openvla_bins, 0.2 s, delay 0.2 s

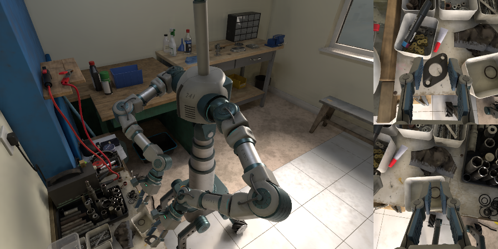R -204 351 919, -47 88 11, -66 -43 62, 14. L -134 441 836, -63 77 12, -48 -50 72, 39. Base. Camera 924, -1 -82 -57

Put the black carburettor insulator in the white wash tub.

119 92 132 141 144 117 37 125 124 133 128 125 124 79 128 128 128
